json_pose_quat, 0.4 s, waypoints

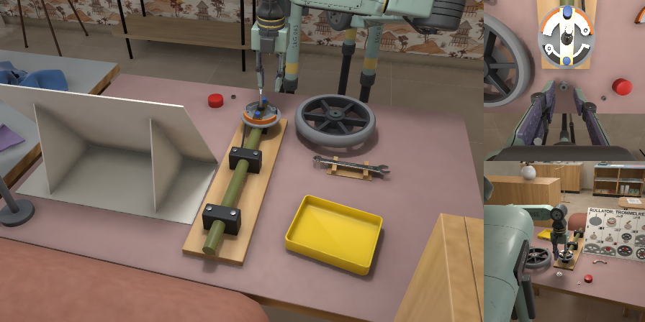R 477 -267 908, 0 0 -100, -32 -95 0, 32. Base. Camera 1403 -389 1459, -75 4 -66, 7 100 -3
{"arm": {"position": [0.477, -0.267, 0.908], "rotation": [0.002, 0.986, -0.165, 0.000], "gripper": 0.032}, "base": [0.000, 0.000, 0.000]}

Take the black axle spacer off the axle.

{"arm": {"position": [0.541, -0.292, 0.970], "rotation": [0.001, 0.986, -0.164, 0.000]}}
